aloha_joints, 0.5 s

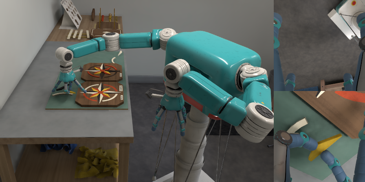R joints 67 55 -59 56 84 -90 -41, 571 -422 50, -4 3 -100, 58 82 0, 12, tips 0 -13 111, 87 0 116, 0 12 111, -87 0 116. L joints 77 57 -50 114 -82 106 -16, 405 206 198, 0 0 -100, 0 -100 0, 126, tips 0 73 123, 73 0 123, 0 -73 123, -73 0 123. Torso joints 446. Base. Camera 972 802 793, -49 -71 -50, -84 54 5
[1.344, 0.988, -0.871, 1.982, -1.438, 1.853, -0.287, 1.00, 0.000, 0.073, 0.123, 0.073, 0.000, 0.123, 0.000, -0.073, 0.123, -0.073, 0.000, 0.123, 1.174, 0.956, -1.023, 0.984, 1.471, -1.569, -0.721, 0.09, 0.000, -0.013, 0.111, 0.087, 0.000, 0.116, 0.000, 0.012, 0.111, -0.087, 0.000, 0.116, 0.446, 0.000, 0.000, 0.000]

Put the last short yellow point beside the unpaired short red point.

[1.344, 0.988, -0.872, 1.982, -1.438, 1.853, -0.287, 1.00, 0.000, 0.073, 0.123, 0.073, 0.000, 0.123, 0.000, -0.073, 0.123, -0.073, 0.000, 0.123, 0.914, 1.337, -0.924, 1.465, 1.567, -1.502, -0.920, 0.00, 0.000, -0.011, 0.109, 0.090, 0.000, 0.113, 0.000, 0.010, 0.110, -0.090, 0.000, 0.114, 0.446, 0.000, 0.000, 0.000]
